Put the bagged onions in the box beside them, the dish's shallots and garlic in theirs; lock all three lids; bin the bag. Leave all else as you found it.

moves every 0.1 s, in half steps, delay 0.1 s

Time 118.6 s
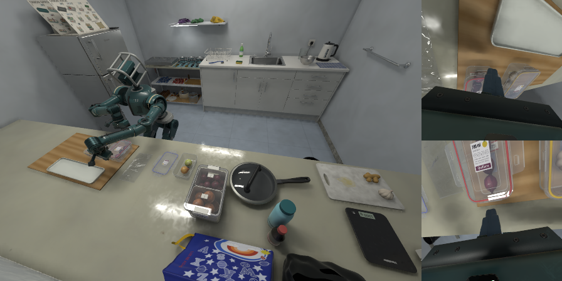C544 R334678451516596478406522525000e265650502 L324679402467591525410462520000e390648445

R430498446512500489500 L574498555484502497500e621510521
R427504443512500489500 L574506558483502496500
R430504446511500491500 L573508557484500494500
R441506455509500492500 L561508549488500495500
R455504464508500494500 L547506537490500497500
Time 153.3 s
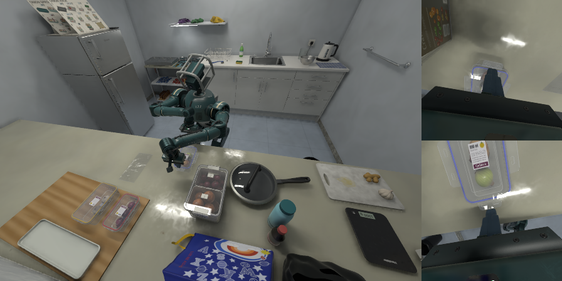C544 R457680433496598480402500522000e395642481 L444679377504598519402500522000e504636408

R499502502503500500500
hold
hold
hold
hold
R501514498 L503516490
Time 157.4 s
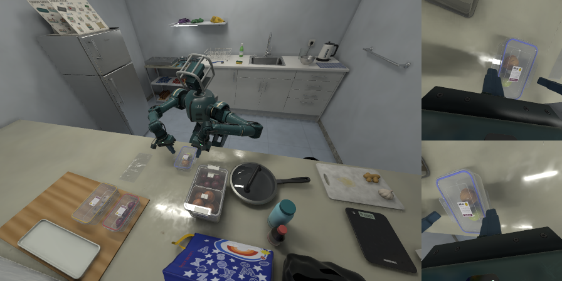C544 R431680409528596493407529521000e391648481 L470681398468594486407471521000e560647419

R500534497 L500532503
R498538496 L500536503
R501534496 L499536502e505500504
R507530495 L494534500e500500500
R511526496 L490526502
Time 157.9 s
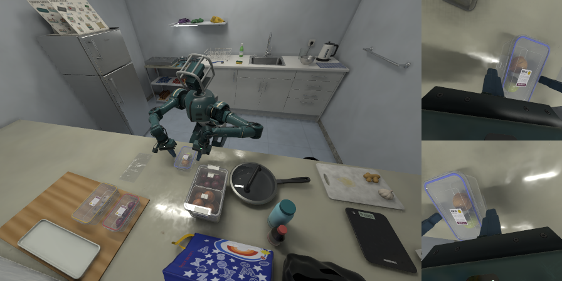C544 R431689408528596494407529521000e391653481 L470690398468594486407471521000e561649420

R514520496 L486522504
R515516497 L483514504
R518510497 L483508504
R518504497 L485504503
R520502496 L482502503
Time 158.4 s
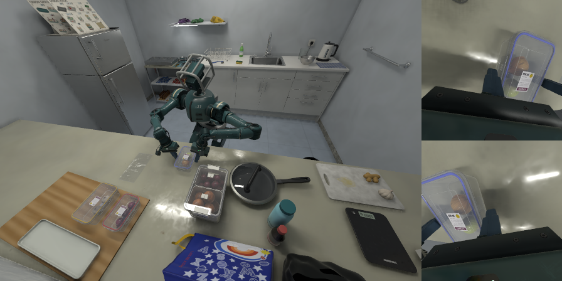C544 R435693408528596494407529521000e393655480 L467694399468594486406472521000e558649418

R520502496 L480502504
hold
L486504504
hold
hold
R500502500 L499504502
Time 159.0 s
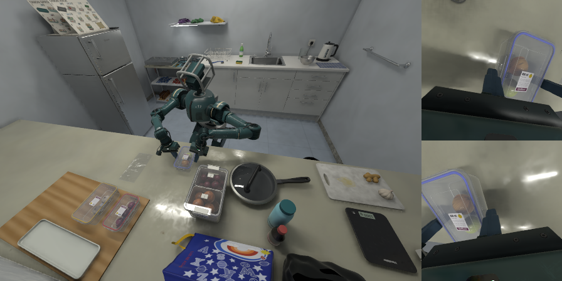C544 R435692407527596494406527522000e394654479 L466693399469594485406473521000e557648417

R483498504 L511502499
R474472506 L521486500
R466440506 L527464502
R455426501496500502500 L528444508499502502500
R436432495492500506500 L524434515498506499500
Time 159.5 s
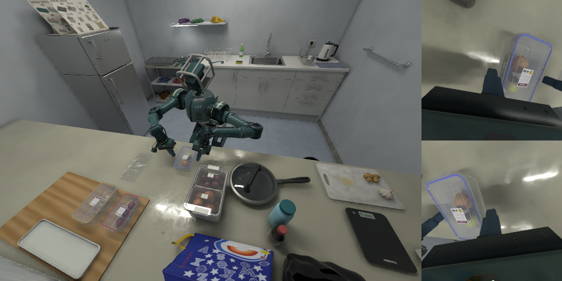C544 R428682408528596493406529521000e390649482 L471687400468594486407471522000e562649421

R411458487487500512500 L516434521494510495500
R396486480482500519500 L506440526492514491500
R389500476480500520500 L497450529489518488500e479468490
R389500476480500520500 L493456530488522487500e472462489
R389498476479500519500 L490460533486524486500
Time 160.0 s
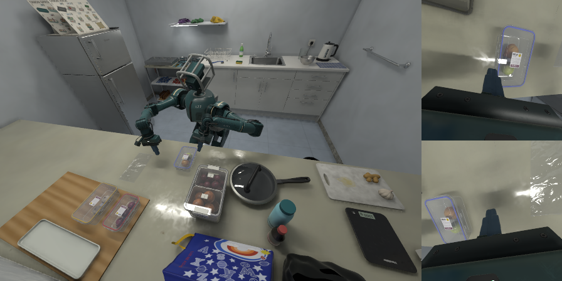C544 R400677403513597477403517517000e381645487 L472671407473595482409481537000e559643420

R389498476479500519500 L490462533486524486500
R389498476480500520500 L488462532488522487500
R392498479480500520500 L491464529489522488500
R406498481483500517500 L492468525491518489500
R426498485486500514500 L492476519492514491500
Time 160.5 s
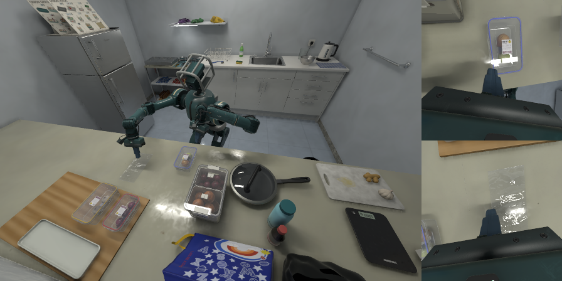C544 R372676398497592460401503515000e374645492 L470661415480595476417497556000e551634417

R461498490491500508500 L495486512495508493500
R487500497
hold
hold
hold
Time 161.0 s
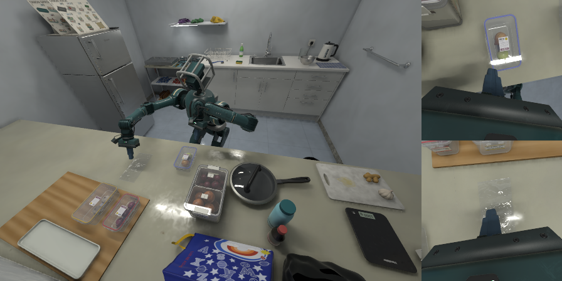C544 R367676396494590456401500515000e373646493 L469660416482595475419500559000e549632417

hold
R500518500500500500540
R497534500500500500540
R494544500500500500540
R496542502500500500540
R496540502500500500540
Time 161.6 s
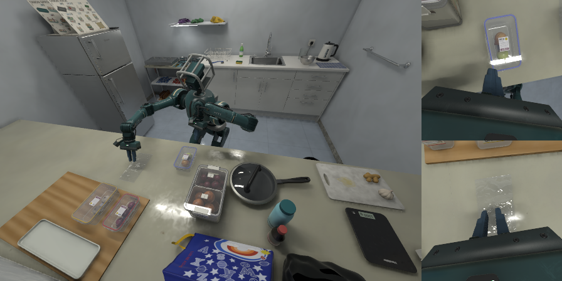C544 R366683396494590457401500515022e372649494 L469660416482595475419500559000e549632417

R497540500500500500540
R497542500500500500535
R497542500
R496536502
R497530500
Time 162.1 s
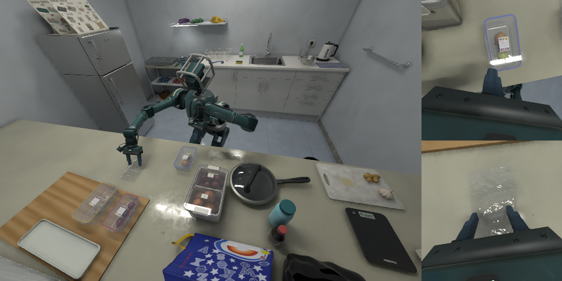C544 R365695396494590457401500515070e370655495 L469660416482595475419500559000e549632417

R500524500
R500518500
R500510500
hold
hold
R500504500
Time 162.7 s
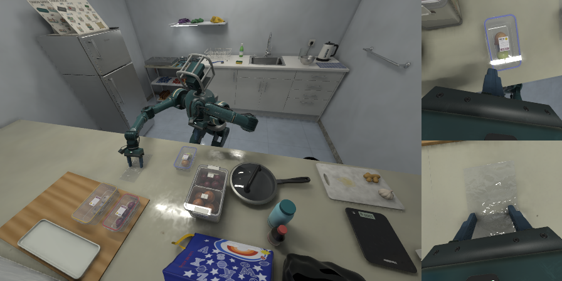C544 R365698396494590456401500515070e369657495 L469660416482595475419500559000e549632417

R500502500
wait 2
R500502500502500501490
R500502500502500501490
R500502500500500500490
R497502500500500500490
R497502500500500500490
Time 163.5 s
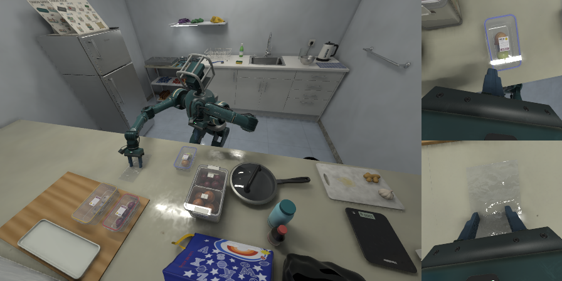C544 R365698397494590456401500515053e370657495 L469660416482595475419500559000e549632417

R500502500500500500490
R501502498500500500490
R500502500500500500490
R500502500500500500490
R500502500500500500490
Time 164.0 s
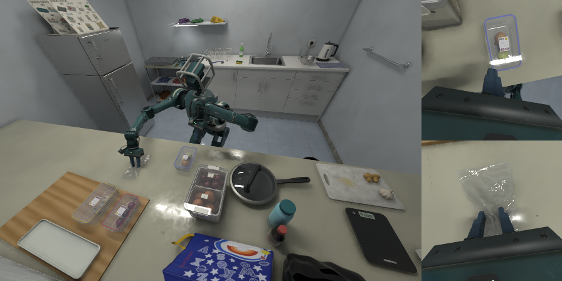C544 R365698397494590456401500515027e369657495 L469660416482595475419500559000e549632417

R500502500502500501490
R500502500502500501490
R500502500500500500491
R498502499500500500495
hold
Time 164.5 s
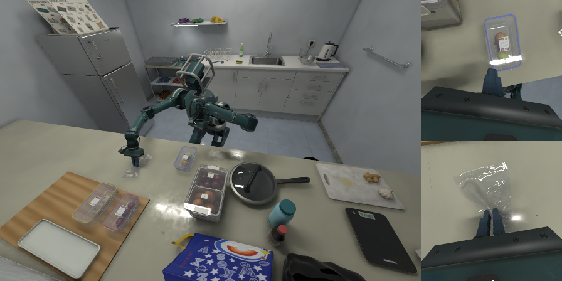C544 R365698397493590456401500515004e369657495 L469660416482595475419500559000e549632417

hold
hold
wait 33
R500484500
R500452500
R500418500
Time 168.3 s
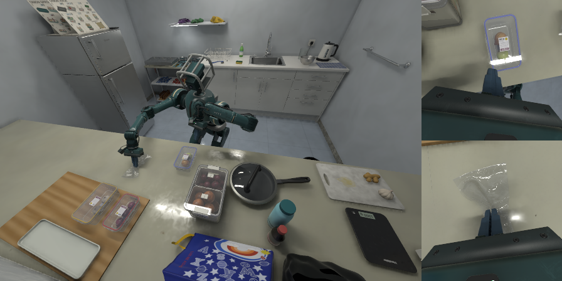C544 R365695397493590457401500515002e370655495 L469660416482595475419500559000e549632417

R499394502
R489394519500506500500
R476420537500516500500
R478460532
hold
